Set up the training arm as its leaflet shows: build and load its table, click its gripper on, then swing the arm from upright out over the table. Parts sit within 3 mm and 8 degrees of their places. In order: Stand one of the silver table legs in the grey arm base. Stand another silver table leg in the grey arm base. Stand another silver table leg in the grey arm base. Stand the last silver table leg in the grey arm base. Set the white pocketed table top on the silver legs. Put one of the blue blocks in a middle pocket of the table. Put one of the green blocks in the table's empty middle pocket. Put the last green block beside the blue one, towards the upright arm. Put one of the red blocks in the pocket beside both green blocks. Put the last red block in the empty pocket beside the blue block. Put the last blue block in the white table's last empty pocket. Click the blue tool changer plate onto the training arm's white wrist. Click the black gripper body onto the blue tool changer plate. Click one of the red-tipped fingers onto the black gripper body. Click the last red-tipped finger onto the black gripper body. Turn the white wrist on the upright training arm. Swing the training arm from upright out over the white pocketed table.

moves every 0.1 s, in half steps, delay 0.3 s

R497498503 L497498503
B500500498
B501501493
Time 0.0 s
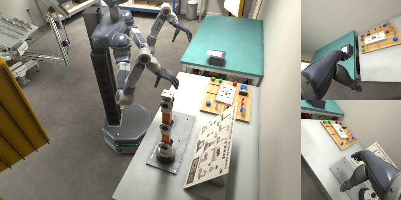C542 R512681480500600500600500500096t515488623i521606624m504606625r487607622l472604602e450696474 L545659579500600500400500500096t515512623i521394624m504394625r487393622l472396602e484675581

R498498501 B502501485
B504501477
L498500501 B505502470
B506503463
B506503457
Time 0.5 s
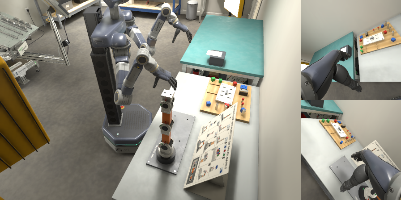C542 R509680478500600500600500497096t515488623i521606624m504606625r487607622l472604602e448696474 L545659576500600500400500503096t515512623i521394624m504394625r487393622l472396602e484675580

B507503450
B508503444
B510504439
B511504434
B511504430
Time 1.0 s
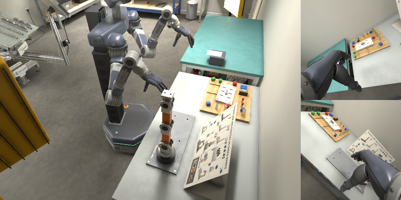C542 R491680465500600500598500479096t515488623i521606624m504606625r487607622l472604602e429696473 L545659556500600500402500521096t515512623i521394624m504394625r487393622l472396602e486675570

B511504426
B512505423
B512505420
B512505418
B513505417
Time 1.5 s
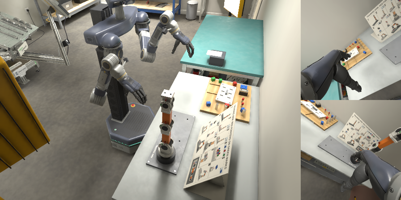C542 R462681454500600500588500453096t515488623i521606624m504606625r487607622l472604602e404696478 L538659526500600500412500547096t515512623i521394624m504394625r487393622l472396602e485675556

B513505417
B513505417
B513505418
B512505420
B512504422
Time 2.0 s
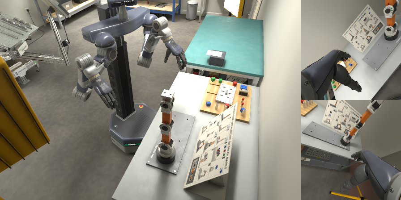C542 R425681451500600500570500428096t515488623i521606624m504606625r487607622l472604602e378696492 L520659496500600500430500572096t515512623i521394624m504394625r487393622l472396602e479675541

B512504425
B511505428
B510504433
B509504437
B509504443
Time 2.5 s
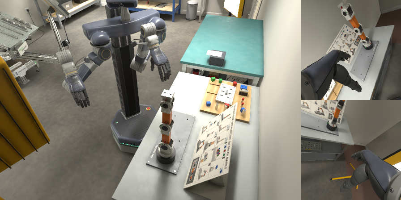C542 R395681458500600500548500412096t515488623i521606624m504606625r487607622l472604602e362696507 L498659476500600500452500588096t515512623i521394624m504394625r487393622l472396602e471675532

B508503448
B507503455
B506503461
B505502468
B504501475
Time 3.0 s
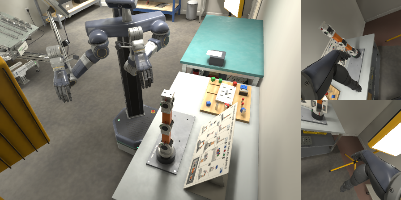C542 R372680469500600500528500404096t515488623i521606624m504606625r487607622l472604602e350696526 L476659465500600500472500596096t515512623i521394624m504394625r487393622l472396602e462675524

B502501483
B501501490
hold
hold
hold
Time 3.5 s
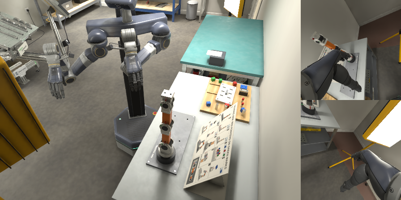C542 R362681476500600500518500402096t515488623i521606624m504606625r487607622l472604602e345696537 L466659461500600500482500598096t515512623i521394624m504394625r487393622l472396602e457675522

hold
hold
hold
Li501500500r500516501l500505502
Li502500500m501500500r500544493l502529507
Li502500500m502500500r502562465l506558491
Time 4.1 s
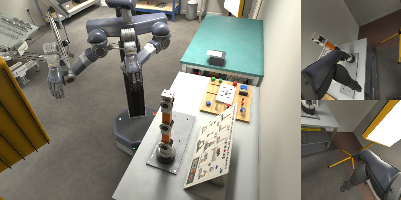C542 R362681476500600500518500402096t515488623i521606624m504606625r487607622l472604602e345696537 L466659461500600500482500598096t515512623i521394624m504394625r487393622l472396602e457675522

Lr503548448l507559463
Lr502520457l505533455
Lr501504480l501507466
Lr500501496l500500489
Lr500500498l501500498
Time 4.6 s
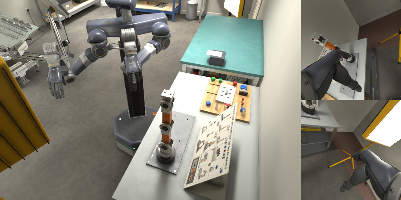C542 R362681476500600500518500402096t515488623i521606624m504606625r487607622l472604602e345696537 L466659461500600500482500598096t515512623i523394624m506394625r490459580l479461583e457675522

L510500500500498500500r500500498l500500498
L531504490498490501500r500500498
L565508475500480503500r500500498l500500498
L603514462500470503500r500500498e533504471
L642522459498458504500e543506465
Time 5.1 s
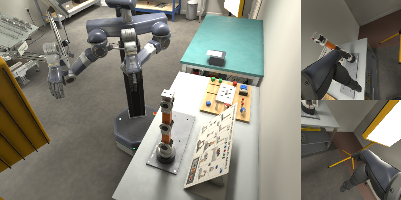C542 R362681476500600500518500402096t515488623i521606624m504606625r487607622l472604602e345696537 L468659460500600500479500598096t515512623i523394624m506394625r490460568l479461560e458675521

L677528464498448504500e558510458
L706534477497442503500e570508453
L726538496497438500500e580512455
L738542522499434498500e588510459
L739546552500432500500e590510465
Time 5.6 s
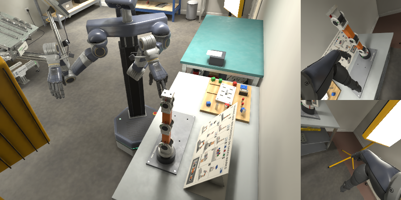C542 R362681476500600500518500402096t515488623i521606624m504606625r487607622l472604602e345696537 L509666450497600498441499581096t515512623i523394624m506394625r490460567l479461560e472676510

L727548578500434497500e591510472
L706546597502438496500e586512482
L678542607503444497500e581510488
L644538607503452497500e572508493
L610530596505460496500e556510498
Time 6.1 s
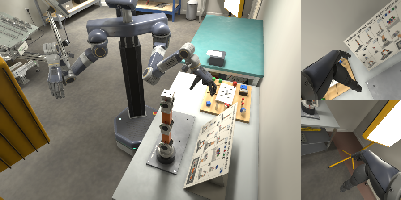C542 R362680476500600500518500402096t515488623i521606624m504606625r487607622l472604602e345696537 L571679465498600497406499533096t515512623i523394624m506394625r490460567l479461560e496679501

L576522574503470497500e540508501
L544514547502482499500e523506502
L518504522
hold
hold
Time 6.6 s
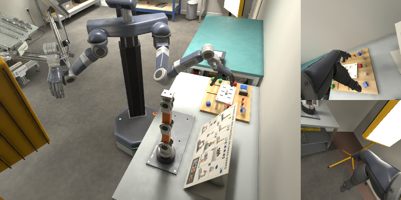C542 R362680476500600500518500402096t515488623i521606624m504606625r487607622l472604602e345696537 L597686486499600500400499501096t515512623i523394624m506394625r490460567l479461560e509680500

hold
L501516502502496499500t500498501i500504501m500502500
L501534502500488500500t500490501i500514501m500511500
L501554502500480500500t500489501i501514501m500512500
L503570500499474498500t500487501i501511500m500512500
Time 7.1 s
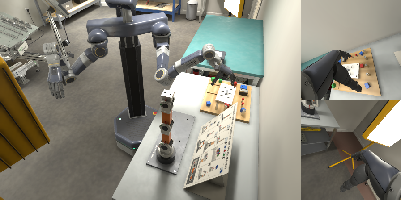C542 R362680476500600500518500402096t515488623i521606624m504606625r487607622l472604602e345696537 L598687488500600500400500499096t515512623i523395625m506394625r490460567l479461560e510681501

L503586500499470498500t500488500i500511500m500512500
L503594503500468500500t500488500i500511500m500512500
L503588503500470500500t500488500i500511500m500512500e492534519
L503578500500476500500t500489500i500511500m500512500e494524515
L501556502500484500500t500490500i500505500m500510500
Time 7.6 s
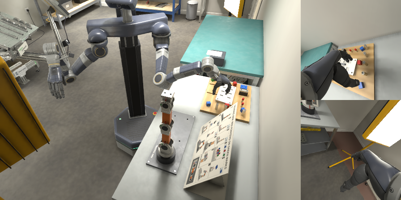C542 R362680476500600500518500402096t515488623i521606624m504606625r487607622l472604602e345696537 L598708488501600500403501474063t515493625i524417626m506414625r490460567l479461560e508692506

L501536502t500493500i500505500m500505500
L501518502t500497500m500503500
Lt500501500
Lt500494499i500504499m500505499r500500498l500500499
Lt500499500i500500499m500501500r500500499l500499500
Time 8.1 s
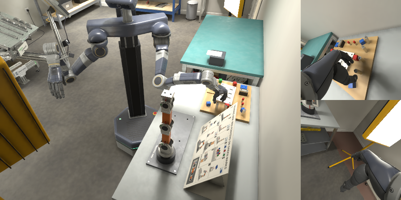C542 R362680476500600500518500402096t515488623i521606624m504606625r487607622l472604602e345696537 L599722487501600500407501462038t515480625i524427626m506426625r490460567l479461560e507697509

Lt500499500i500499500
hold
hold
Ll500501500
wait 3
L500502500t500499500i500501500m500501500
L499506498498498501500t501489498i499505499m500505499r500499499l501499499
L499514498t500497500i500503500m500503500r500500501l501500500
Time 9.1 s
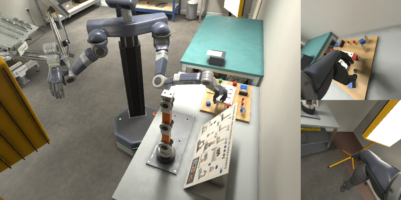C542 R362680476500600500518500402096t515488623i521606624m504606625r487607622l472604602e345696537 L599721487501600500407501462036t515479624i524427625m506428625r490460566l478461560e507697509

L498524501t500491498i500505499m500504499r500499500l500500499
L500536503t501480494i499511498m500510497r500500498l500500498
L501544502t500498500i500501500m500502500r500499500l500499500
L501538502t501491498i499505499m500506499r500500498l500500499
L501526502t499513503i501495501m501495502r500500502l500500502
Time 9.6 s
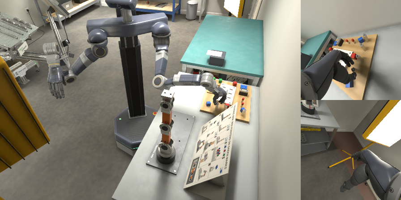C542 R362680476500600500518500402096t515488623i521606624m504606625r487607622l472604602e345696537 L598727487500600500408500462017t516467622i523434624m506435624r490459565l479461559e506699511

L503512503t499510502i501497501
Lt499512502
L500500503t500504501
hold
Lt500499500
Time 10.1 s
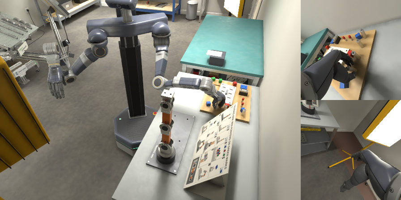C542 R362680476500600500518500402096t515488623i521606624m504606625r487607622l472604602e345696537 L599733487500600500408500462026t515474624i524433625m507433625r490460566l478461560e506702513

Lt500494500i500505500m500505500
hold
Li500505500m499505500
Lt500496500i500505500m499506500
Lt500496500i500505500m500505500
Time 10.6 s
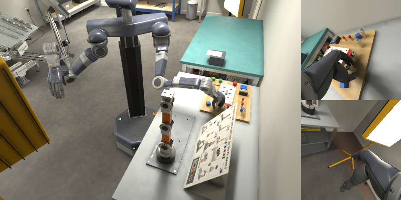C542 R362680476500600500518500402096t515488623i521606624m504606625r487607622l472604602e345696537 L598733487500600500408500462022t515472624i524435625m507435625r490460566l478461560e506702513

Lt500496500i500506500m500505500
Lt500498500i499506500m500506500
Lt500501500i499506500m500500499
Lt500495499i499502499m500502499l501500499
L501500502t501489497i499502498m500503498r500500497l501500498
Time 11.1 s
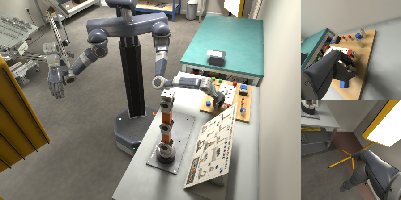C542 R362680476500600500518500402096t515488623i521606624m504606625r487607622l472604602e345696537 L598733487500600500408500462010t515467625i524443626m506442626r490460566l478461560e506702513

Lt501490498i500501499m500503499l501500497
Lt501492498r500500497
Lt500494498i499503499r500500497l500500497
Lt500494498m500504498r500500497
hold
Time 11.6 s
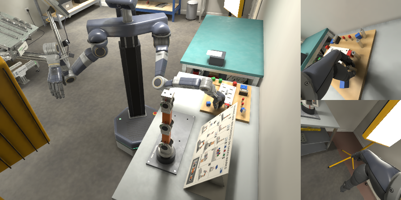C542 R362680476500600500518500402096t515488623i521606624m504606625r487607622l472604602e345696537 L598733487500600500408500462009t515466625i524443626m506442626r490460564l479461557e506702513

Lt500493498r500499497l500499498
hold
L501490502l500499498
L501476502r499499498
L488464492500506500500t500492498
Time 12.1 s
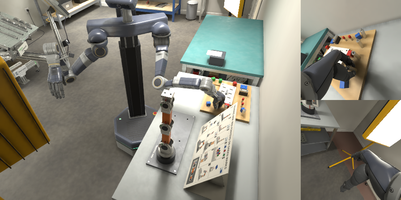C542 R362680476500600500518500402096t515488623i521606624m504606625r487607622l472604602e345696537 L598733487500600500408500462009t515466624i523443625m507442625r490459560l479460554e506702513

L468458474500516500500e477486491
L449466457500526500500r500499499l500499499e463490496
L436480444500532500500i500504499e458500506
L431494438500534500500e458506511
L430500436500536500500e459506513
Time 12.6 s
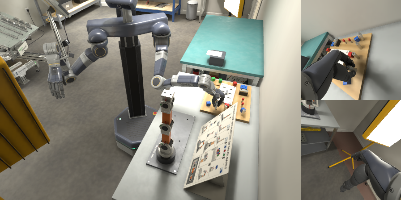C542 R362680476500600500518500402096t515488623i521606624m504606625r487607622l472604602e345696537 L592725481500600500404500472009t515466624i523443626m507442625r490458558l478459553e502699511

L428502437500536500500t501491497m499505498
L428502437498536501500r500500499
L431504438498536501500l500500499
L431504438500536500500r500499499
L430504436500536500500
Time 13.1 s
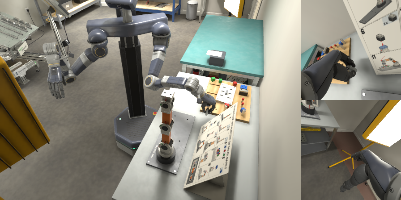C542 R362680476500600500518500402096t515488623i521606624m504606625r487607622l472604602e345696537 L572724463500600500400500505008t515466624i524444626m506442625r490457557l478458552e491701515

L430504436500536500500e477492503
L429504439498534501500
L428502437498534501500
L430502436500536500500
L431504438498536501500
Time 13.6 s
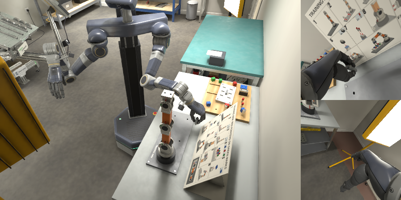C542 R362680476500600500518500402096t515488623i521606624m504606625r487607622l472604602e345696537 L553726446501600500408500538008t515465624i524444626m506442625r490457556l478458551e485700516

L435506442498534501500
L439508447498530501500
L453512458498524501500
L474518477500514500500
L491516492500506500500
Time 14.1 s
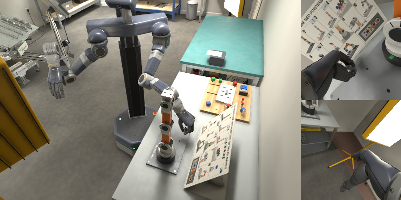C542 R362681476500600500518500402096t515488623i521606624m504606625r487607622l472604602e345696537 L534727429500600500424500566008t515465624i524444626m506442625r490457556l478458551e483698515

L499508498
hold
L503500503498500501500
hold
hold
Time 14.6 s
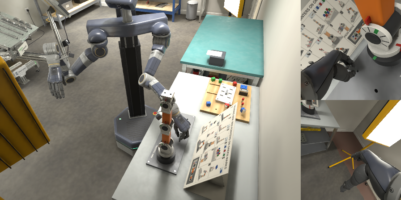C542 R362680476500600500518500402096t515488623i521606624m504606625r487607622l472604602e345696537 L530730425500600500429500571008t515465624i524444626m506442625r490457556l478458551e484697515

hold
L498498504496500495500e489504509
L495498507491500492500t500492498i499504498
L494500505492500494500
L500502503
L501506502
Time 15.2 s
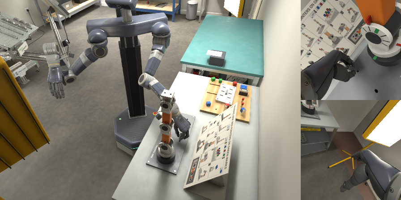C542 R362681476500600500518500402096t515488623i521606624m504606625r487607622l472604602e345696537 L530731425502600498429503571008t515465624i524444626m506442625r490457556l478458551e482699517

L501510502
L501512502
L501512502
L503510503
L503506503
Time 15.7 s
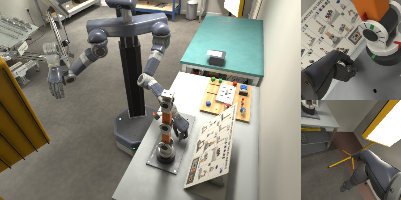C542 R362681476500600500518500402096t515488623i521606624m504606625r487607622l472604602e345696537 L529732425504600495429506570008t515466624i524444625m506442625r490457556l478458551e482701518

L501502502
hold
hold
Lt500494498i499503499m500504498
Lt500498500i500501500m500501500
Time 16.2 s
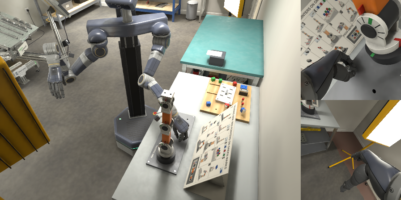C542 R362680476500600500518500402096t515488623i521606624m504606625r487607622l472604602e345696537 L529734425504600495429506570008t515466624i524444625m506442625r490457556l478458551e482701519

Lt500501500i500499500m500499500
Lt500502500i500498500m500498500
L501498504t500503500i500496500m500497500
Lt500504500i500495500m500496500
L501498502t500506500i500491500m500493500r500502503l501502502
Lr500501503l501503503
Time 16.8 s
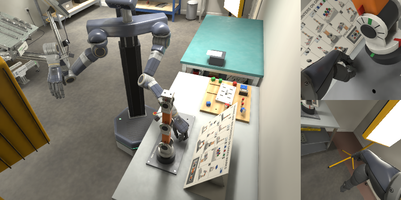C542 R362681476500600500518500402096t515488623i521606624m504606625r487607622l472604602e345696537 L529734425504600495429506570011t515468624i524442625m506440626r490457556l478458551e482701519

Lr500502506l500501504
L501496502t500502500i499497500m501497500r500501503l500501503
L501482502t501505500i499495500m501495500r500500502
L503464503r500500502l501500502
L501438504l501500502
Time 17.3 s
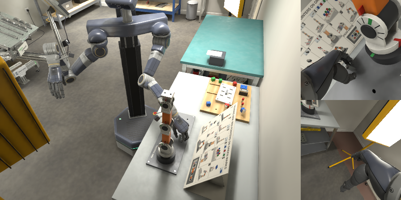C542 R362681476500600500518500402096t515488623i521606624m504606625r487607622l472604602e345696537 L529734425504600495429506570026t514474624i524433625m506433626r490459561l478461555e482701519

L505420506t500502500r500500502
L525416518500494500500i500499500r500500502l500500502
L548422533501486502500r500500502l500500502e499468477
L568444548501482502500e506478482
L582470557501478502500r500501501e515492487
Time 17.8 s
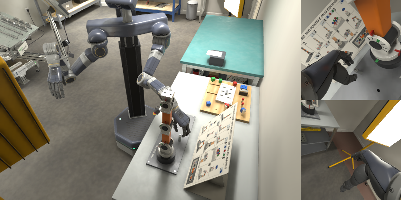C542 R362681476500600500518500402096t515488623i521606624m504606625r487607622l472604602e345696537 L530720426504600495429506570035t515478624i523428625m507428626r490459563l479461557e481697516

L589492562501476502500r500501501
L589502562501476502500
L589508562503476500500
L588510560501476502500
L586510561501476502500e529502492
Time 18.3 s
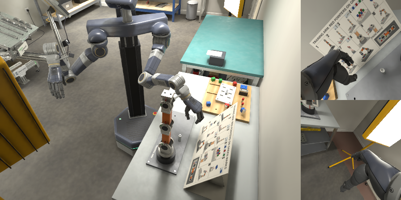C542 R362681476500600500518500402096t515488623i521606624m504606625r487607622l472604602e345696537 L550710440504600497417505555036t515479624i523428625m507428626r490460566l479461559e484694512

L588510563501476502500
L588510563501476502500
L589512562501476502500
L588512560501476502500
L588512560498476501500e545494489
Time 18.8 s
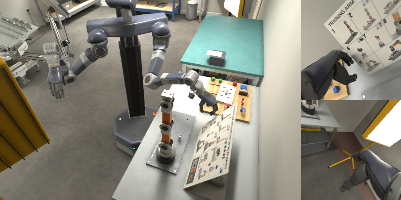C542 R362681476500600500518500402096t515488623i521606624m504606625r487607622l472604602e345696537 L576713458502600499406502533036t515479624i523428625m507428626r490460566l479461559e495696510

L586510561498476501500e546492490
L586512561501478502500e552492491
L580516556501480502500
L569518550500482500500
L546520534500486500500
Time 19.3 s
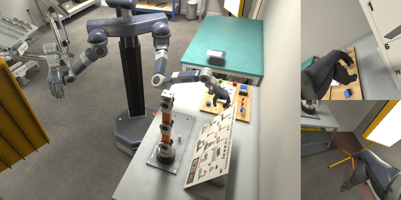C542 R362680476500600500518500402096t515488623i521606624m504606625r487607622l472604602e346696537 L598716473501600499401501513036t515479624i523428625m507428626r490460566l479461559e505695508

L525520518
L509512508499498498500
hold
hold
hold
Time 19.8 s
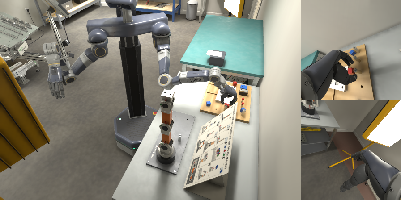C542 R362680476500600500518500402096t515488623i521606624m504606625r487607622l472604602e345696537 L611721482500600500400500501036t515479624i523428625m507428626r490460566l479461559e515695508

hold
L500514500t500495500i500504500m500506500
L499532498501498502500
L500542500t500495500i500504500m500506500
L501544502t500496500i500504500m500506500
L500538503t500496500i500504500m500506500
